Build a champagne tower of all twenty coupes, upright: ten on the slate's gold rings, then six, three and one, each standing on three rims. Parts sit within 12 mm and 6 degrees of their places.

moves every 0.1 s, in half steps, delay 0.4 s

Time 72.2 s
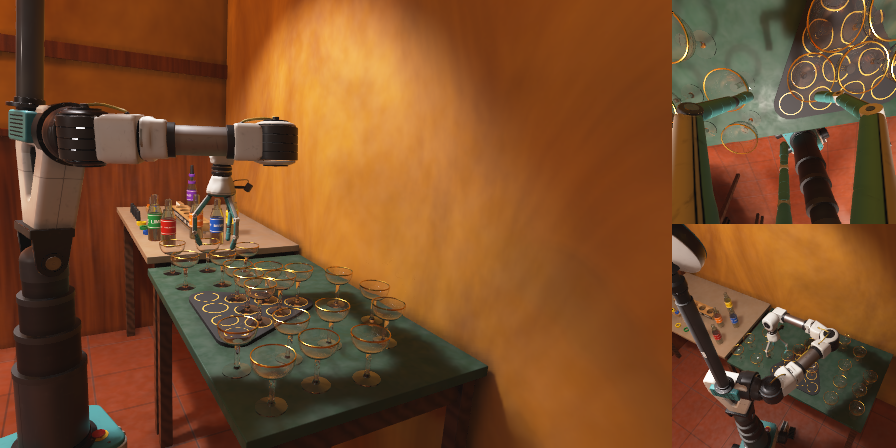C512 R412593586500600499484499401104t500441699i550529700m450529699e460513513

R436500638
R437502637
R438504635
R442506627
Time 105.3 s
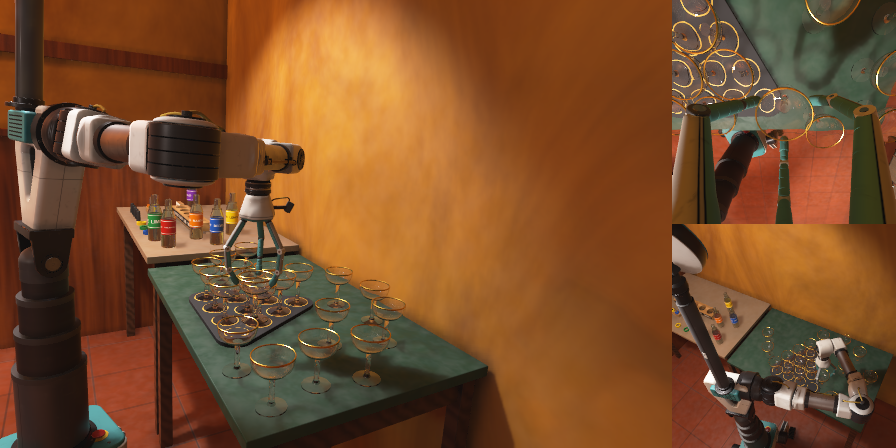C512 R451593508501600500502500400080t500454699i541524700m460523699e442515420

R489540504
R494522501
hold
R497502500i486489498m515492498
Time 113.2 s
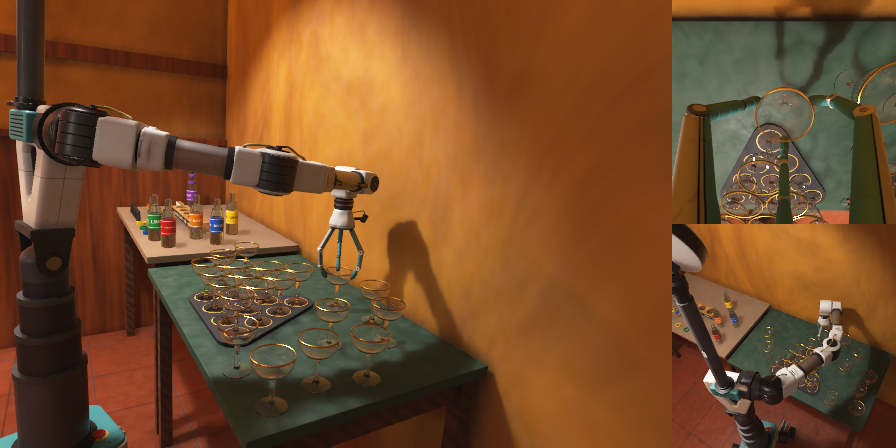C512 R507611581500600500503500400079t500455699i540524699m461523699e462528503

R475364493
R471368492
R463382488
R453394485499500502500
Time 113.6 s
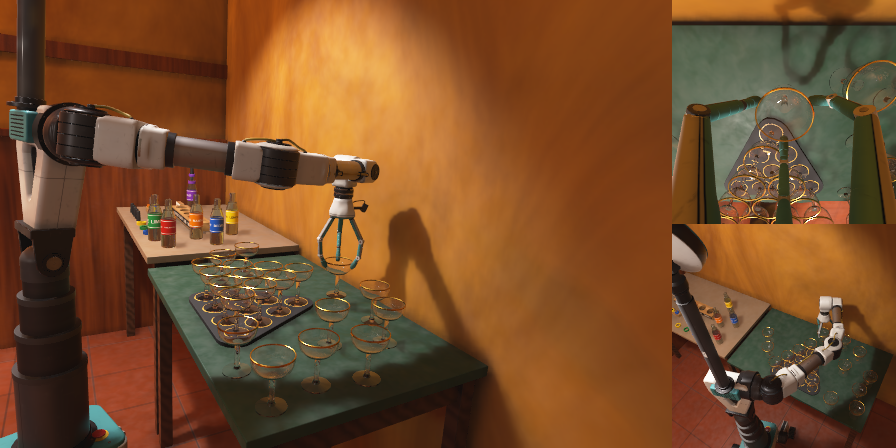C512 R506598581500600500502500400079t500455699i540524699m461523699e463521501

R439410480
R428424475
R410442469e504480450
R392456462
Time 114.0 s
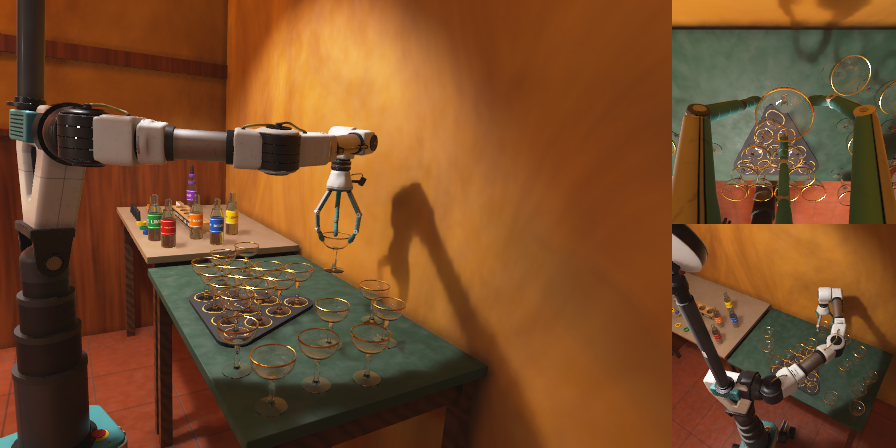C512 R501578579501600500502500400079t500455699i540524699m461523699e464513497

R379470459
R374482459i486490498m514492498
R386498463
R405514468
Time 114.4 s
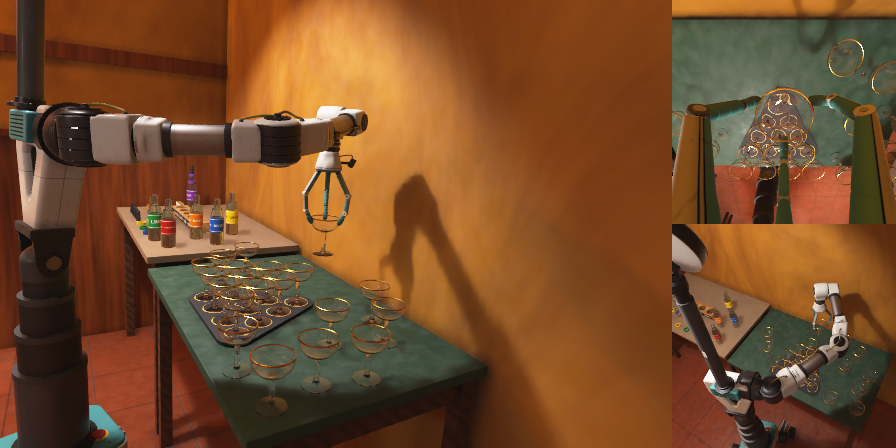C512 R490567576500600500502500400079t500455699i540524699m461523699e465509489

R432534476
R456550485
R475548493
R488538498
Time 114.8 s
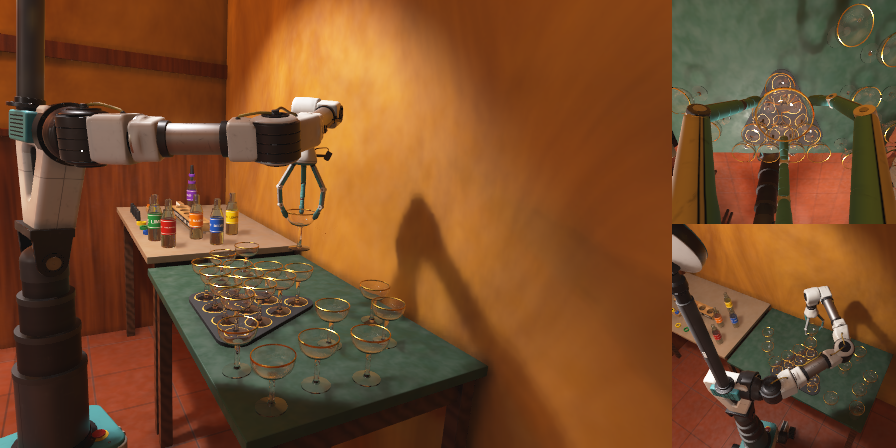C512 R472565569501600500502500400079t500455699i540524699m461523699e465510481

R496522499
hold
hold
hold
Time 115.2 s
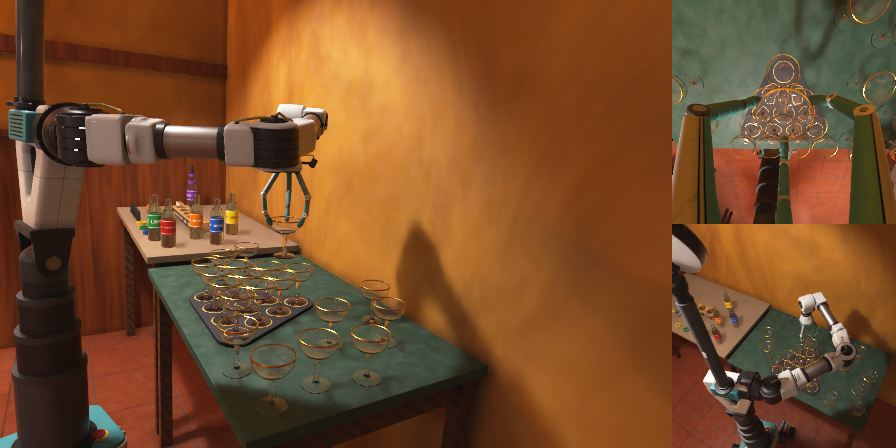C512 R465572567500600500502500400079t500455699i540523699m461523699e465513479

hold
R496506502
R496516502
R495524503
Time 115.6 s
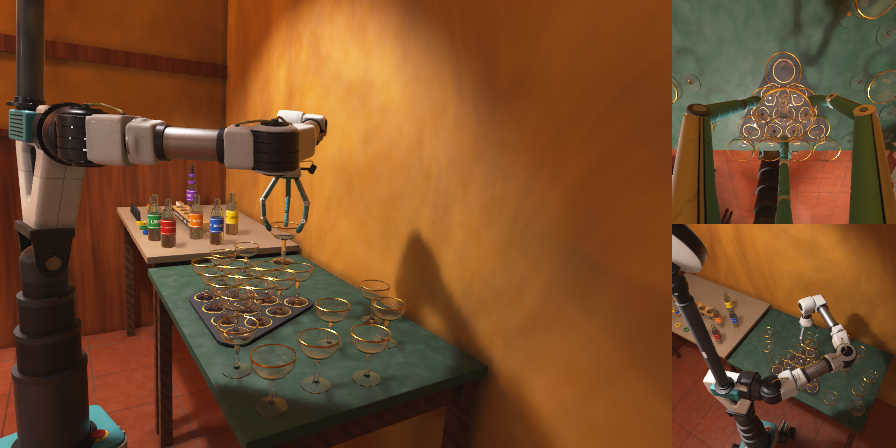C512 R465575567500600500502500400079t500455699i540523699m461523699e465514479

R496524502
R496520502
R497516500
hold
hold
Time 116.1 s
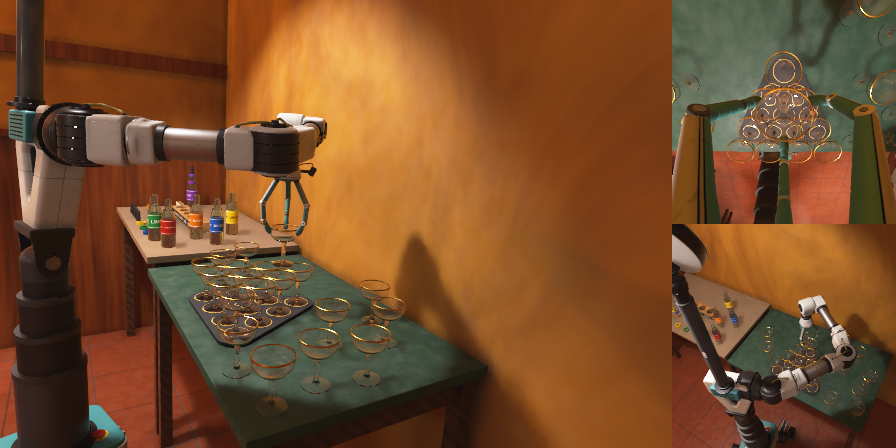C512 R465578567500600500502500400079t500455699i540523699m461523699e465515479

hold
Rt500508499i489493499m510494499
Rt500503500i496498500m503498500
R497496500t500499500i501500500m499500500
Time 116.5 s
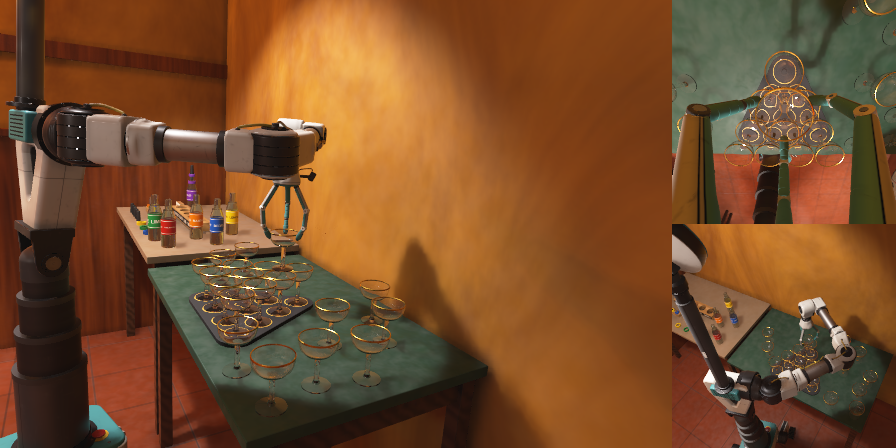C512 R465580567500600500502500400079t500455699i540523699m461523699e465516479

Rt500499500i501500500m499501500
Rt500498500i502501500m499501500
R497494500t500498500i502501500m498501500
R496482499t500494500i505503500m495503500
R496470502i503502500m496502500
R491452508i502501500
R484440523t500498500i501500500m498501500e500472526
R470442547t500494500i505502500m494503500
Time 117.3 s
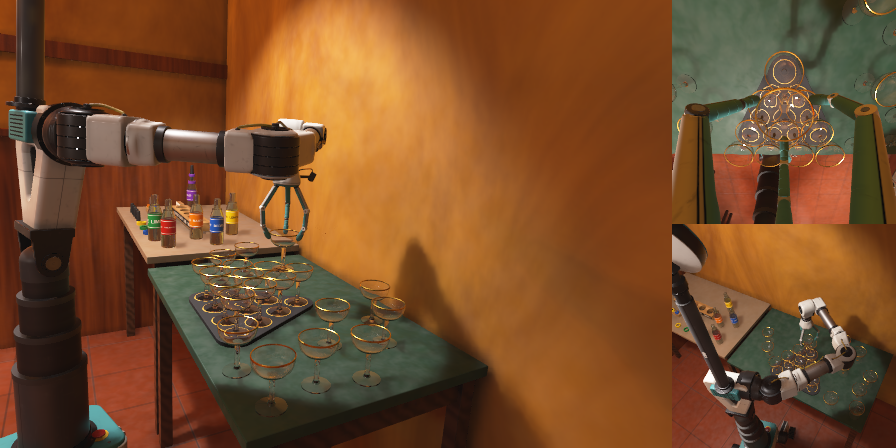C512 R465580567500600500502500400085t500452699i543525699m458525699e465516479

R455456572
R442482595498502499500m496502500
R434504611i501501500
R428522622500504500500
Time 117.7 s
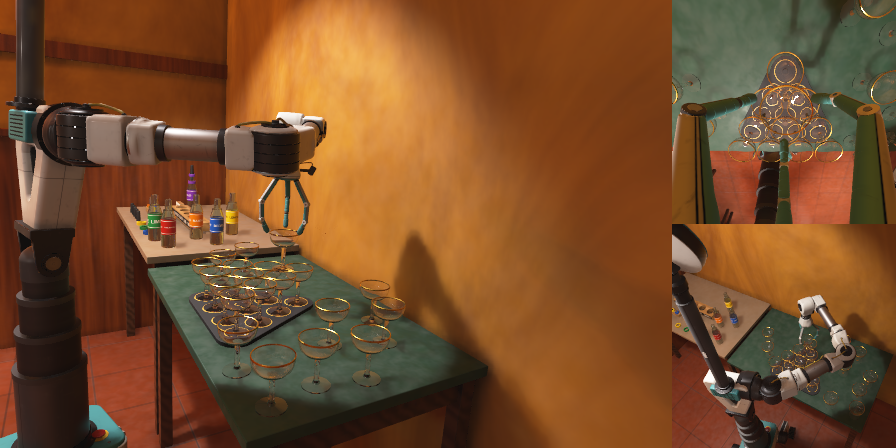C512 R464573569500600500502500400093t500447699i546527699m454527700e465512483

R424534627500506500500
R422542627
R422548627501506498500
R425550627501506498500
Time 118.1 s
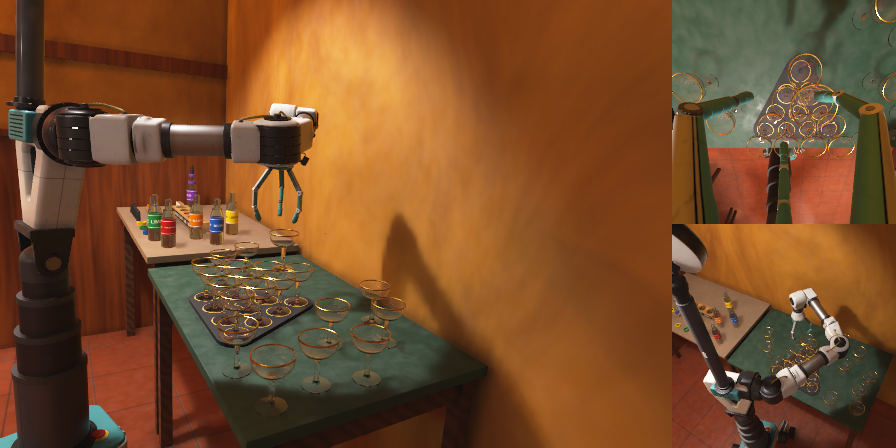C512 R455571584500600499501499400103t500442699i550529700m450529700e464511500

R425552627503506500500
R426554625503506500500
R425556622503506500500
R429556615
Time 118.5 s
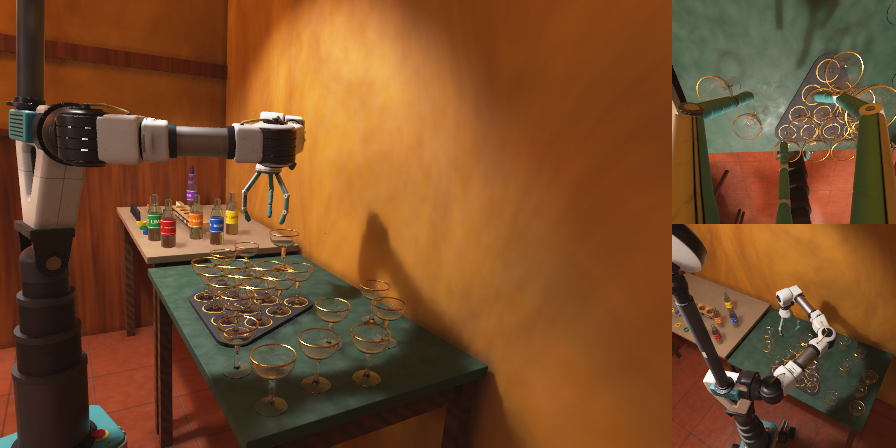C512 R444577604500600499498499400104t500442699i550529700m450529700e458514520

R435560604501504498500
R448562584
R460564563
R476556537
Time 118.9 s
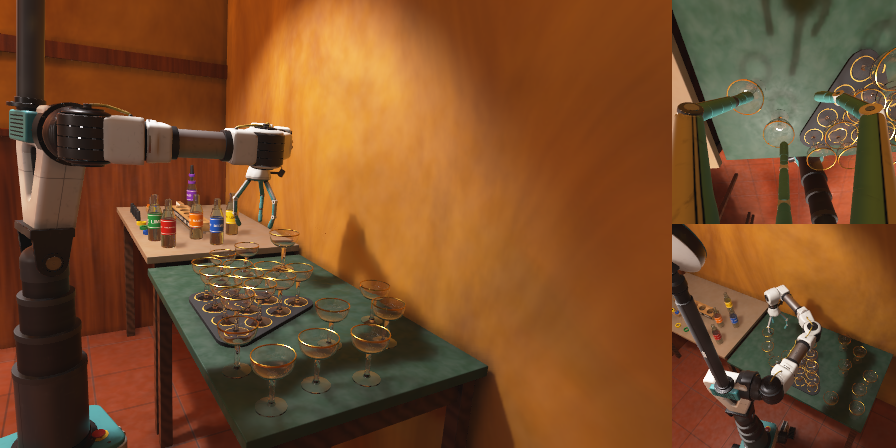C512 R433586624499600499495499400104t500442699i550529700m450529700e447518539

R488544518
hold
R497512500
hold
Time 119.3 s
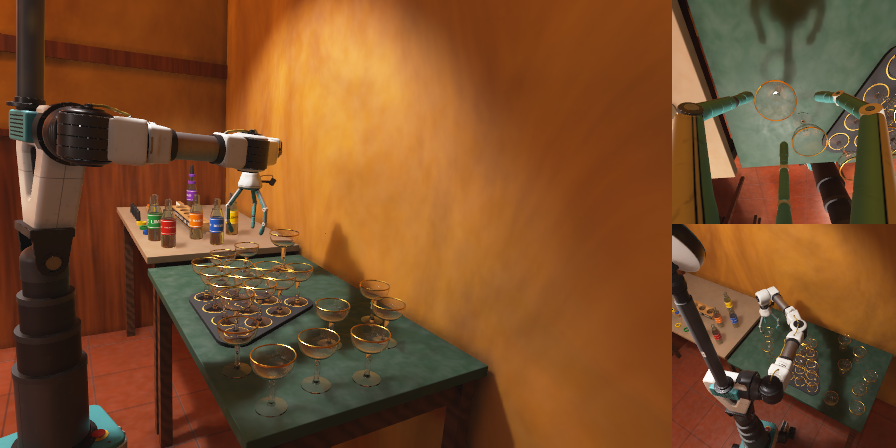C512 R425596638500600499494499400104t500442699i550529700m450529700e437523550

hold
hold
R497508500500502500500
R496520499
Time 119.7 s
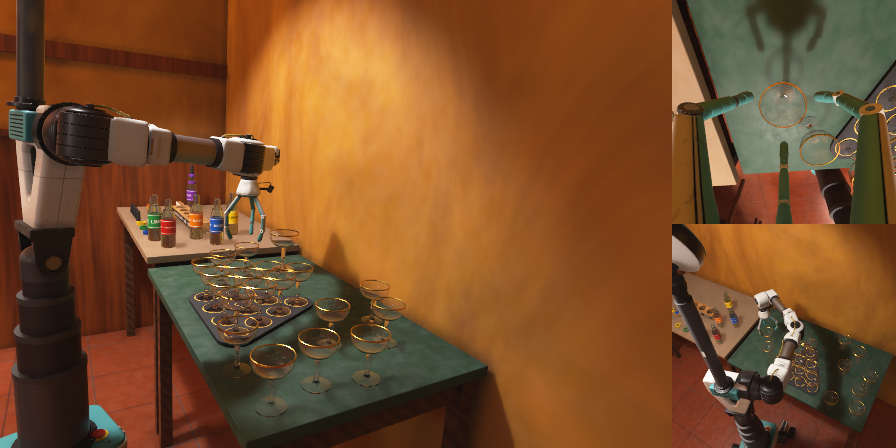C512 R424601639500600500494500400104t500442699i550529700m450529700e437525551

R496538499
R496550499
R497546500
R497534500t500503500i498499500m502499500
R497518500t500509500i493496500m507496500
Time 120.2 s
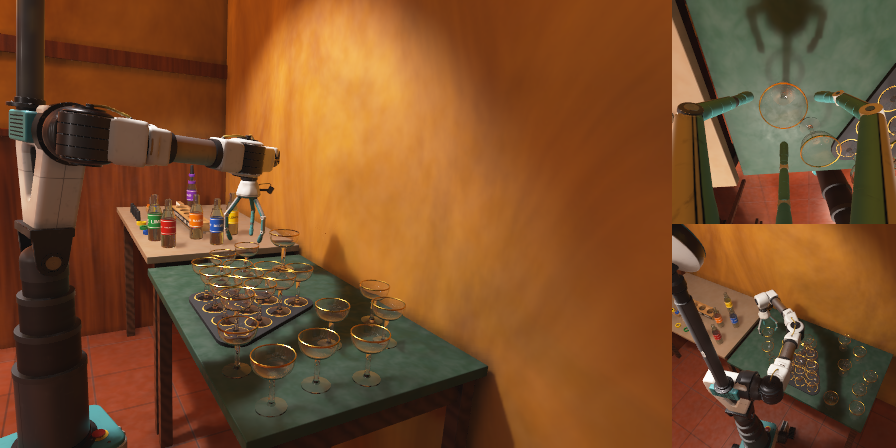C512 R424603639500600500493500400104t500442699i550529700m450529700e436526551

Rt500513500i490494500m510494500
R496504499t500512500i490494500m510494500
Rt500503500i496498500m504498500
Rt500506499i492495499m507496499
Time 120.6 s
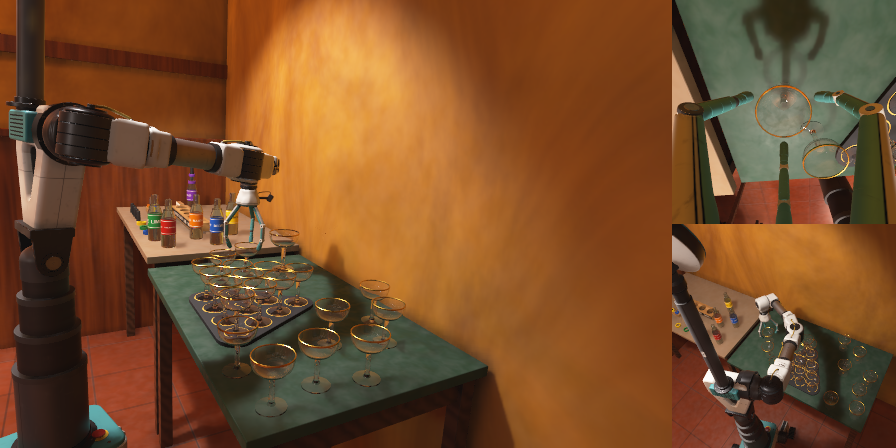C512 R424610639500600500493500400101t500443699i549529700m450529700e435529551

Rt500511499i486491498m513493498
Ri485491498m513492498
R498498499
Rt500510499i486491498
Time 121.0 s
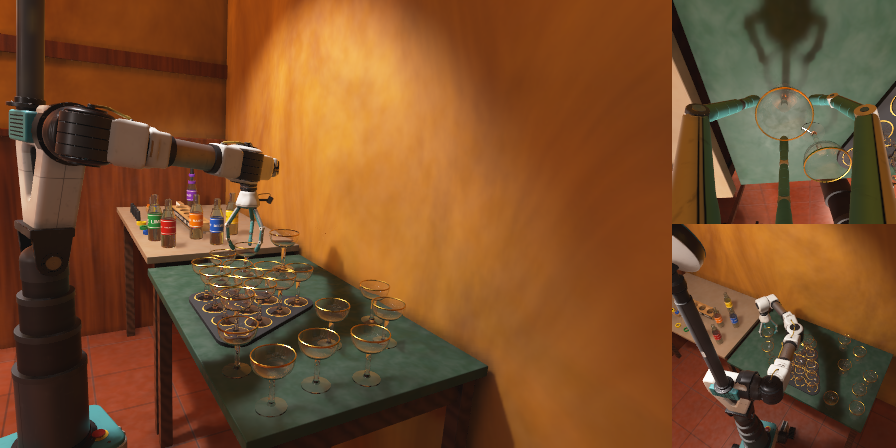C512 R424611639500600500493500400083t500452699i542524700m459524700e435530551

hold
R500498500
R500500500
hold
hold
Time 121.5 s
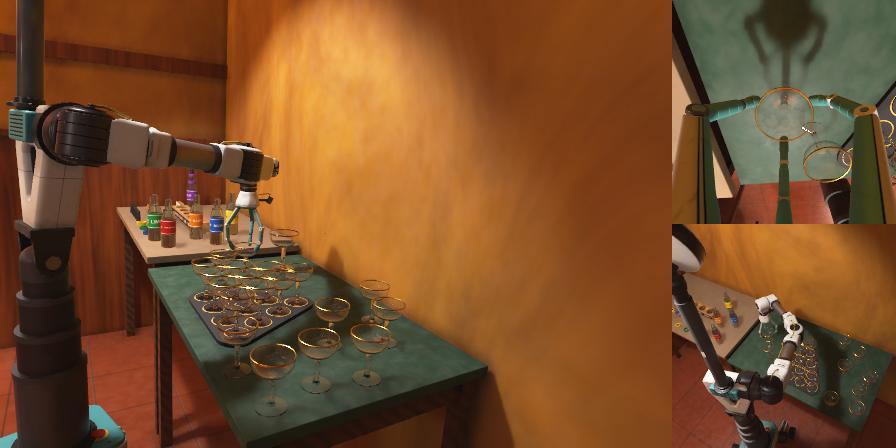C512 R424611639500600500493500400080t500454699i541524699m460523699e435530551

hold
R498488499
R498472499
R499442494
R500412490
R502388481
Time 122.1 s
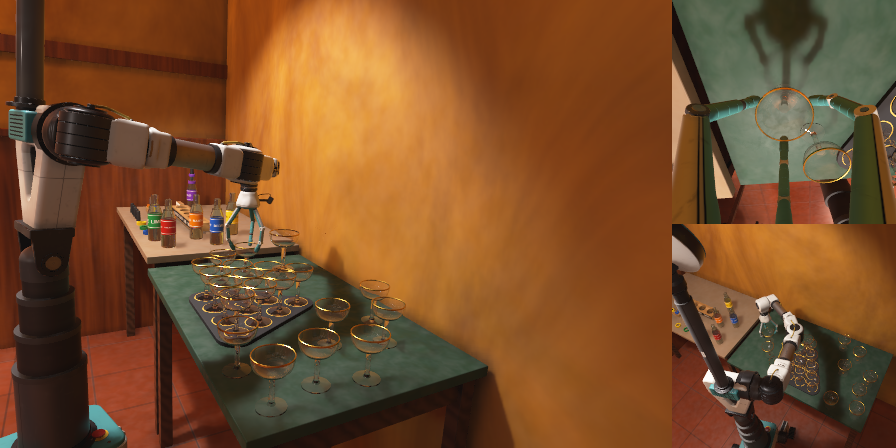C512 R424611639500600500493500400080t500454699i541524699m460523699e436530551

R504376473i487490498m513493498
R507380459
R510390446
R515402430
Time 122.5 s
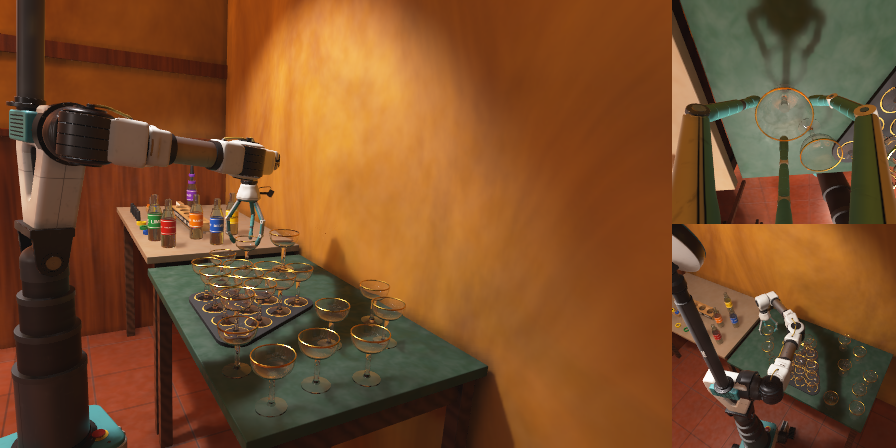C512 R425600638500600500493500400080t500454699i541524699m460523699e438524549

R519410413
R524422393
R526428380
R530438370
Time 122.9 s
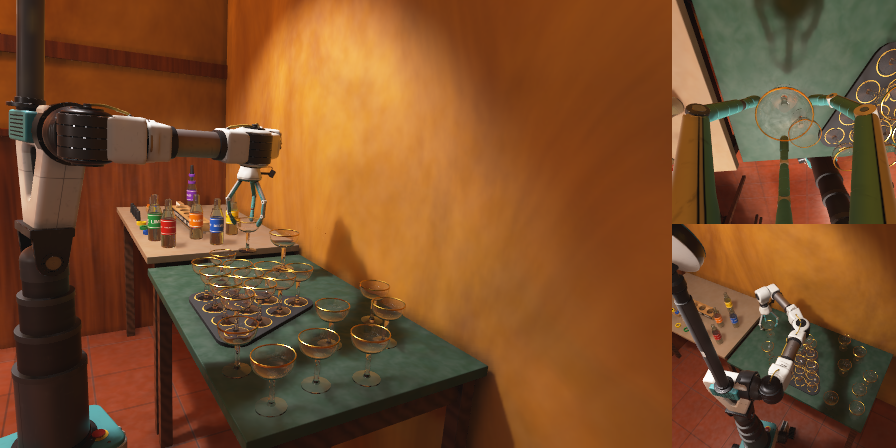C512 R426583631500600500493500400080t500454699i541523699m461523699e444516543

R531446366
R530458360
R531466358e545490370
R530478357
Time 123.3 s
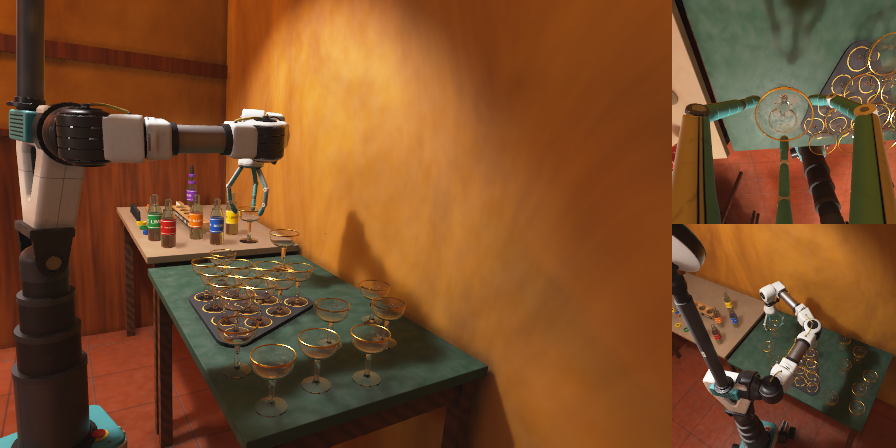C512 R431571613500600501493501400080t500454699i541523699m461523699e454511527

R531490358
R528506366
R525518379
R518532407
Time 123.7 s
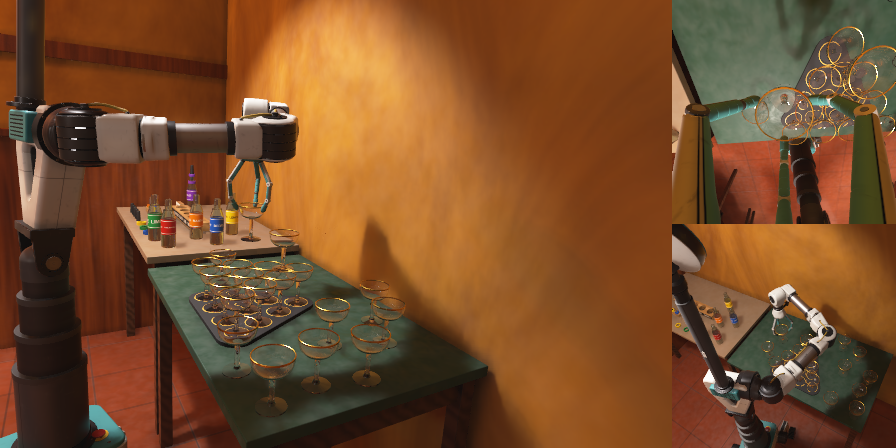C512 R436566591500600501493501400080t500454699i541523699m461523699e462509507

R513540436
R505540465
R501534486i486491498m511492499
R498520496
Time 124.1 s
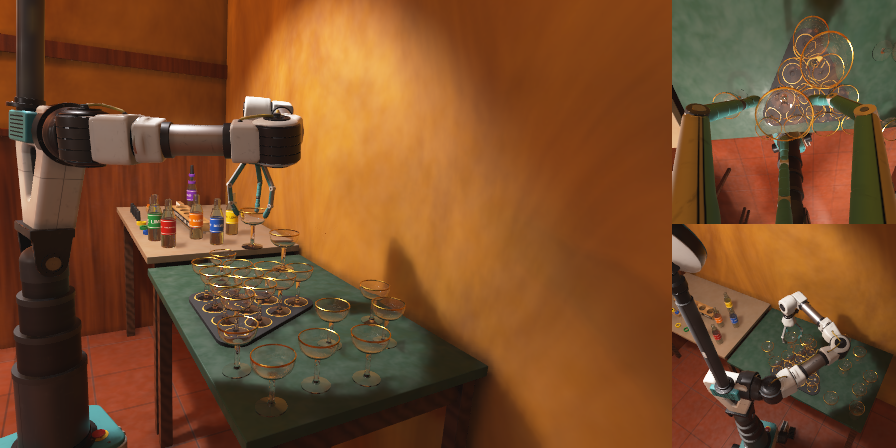C512 R441568571500600501493501400080t500454699i541523699m461523699e465512487

hold
hold
hold
hold
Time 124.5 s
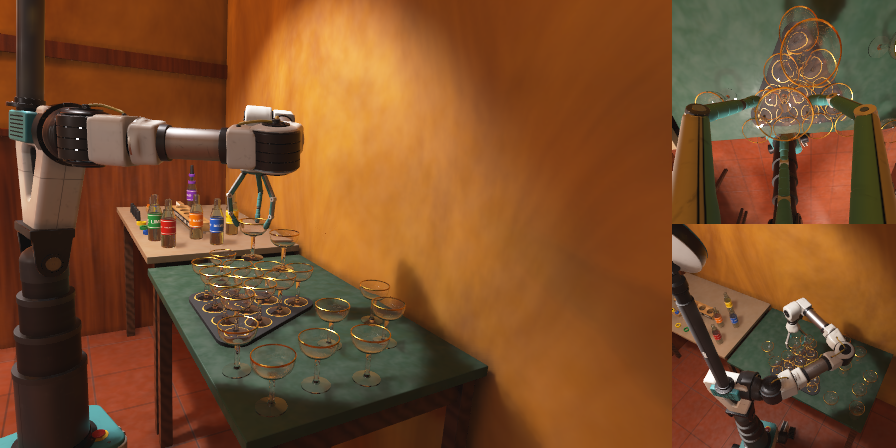C512 R442574567500600500493500400080t500454699i541524699m460523699e465514482

hold
hold
R494496501
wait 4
R496506502
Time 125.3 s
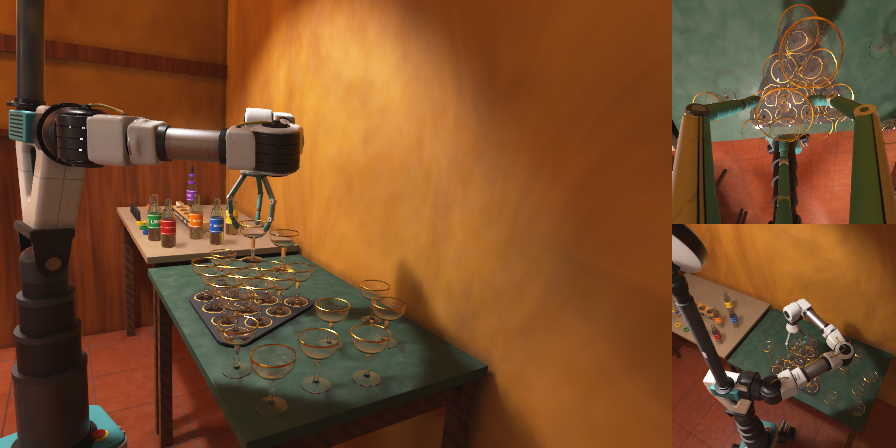C512 R442575567500600500493500400080t500454699i541524699m460523699e465515482

R496516502
R496524502
R496524502
R496520502
R496516502
R497510500
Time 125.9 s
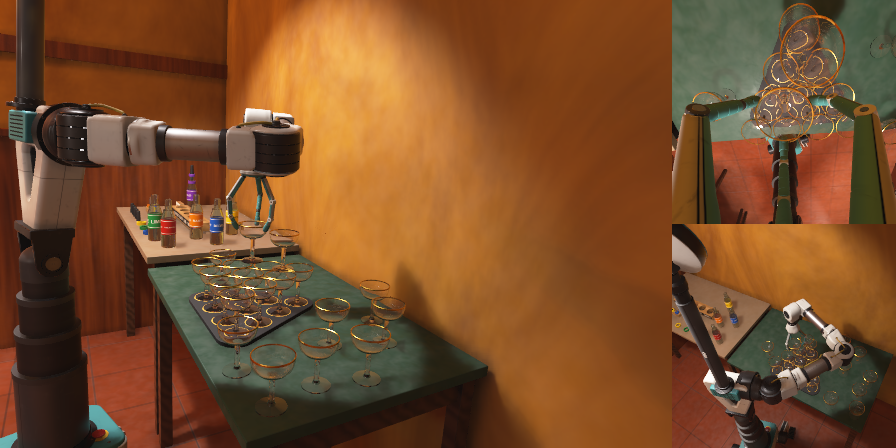C512 R442576567500600500493500400080t500454699i541524699m460523699e465516482

hold
hold
Rt500508499i490492499m509495499
R497498500t500503500i497497500m503498500
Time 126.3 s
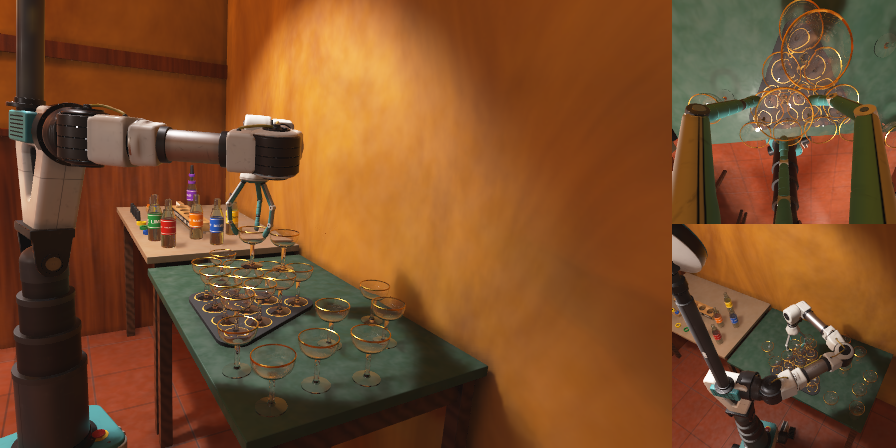C512 R442580567500600500493500400080t500454699i541524699m460523699e465517483

Rt500499500i501500500m499500500
R497496500t500499500i501501500m499501500
Rt500498500i501501500m498501500
R497494500t500498500i502501500m498501500
R497482500t500495500i504502500m496502500
R498470499m496502500
R508454493i502501500
R523442487t500498500i501501500m498501500e499474482
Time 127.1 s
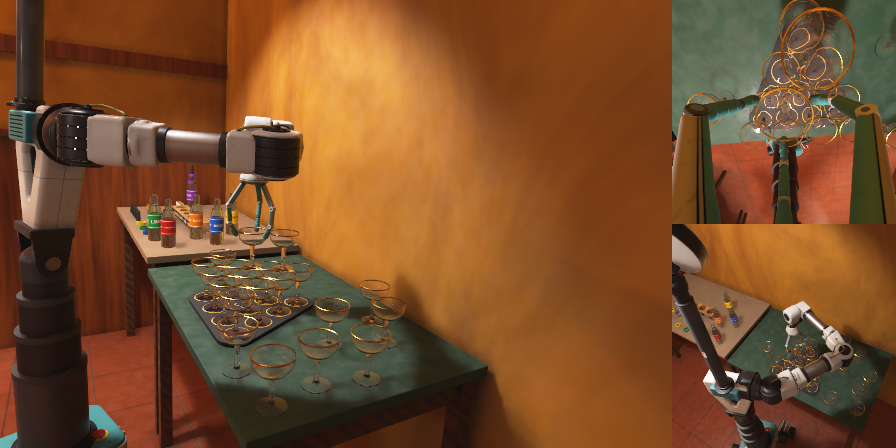C512 R442580567500600500493500400085t500451699i543525699m458524699e465517482

R552440473t500494500i505503500m495503500
R581442460m495503500
R602456449500498500500
R614470440
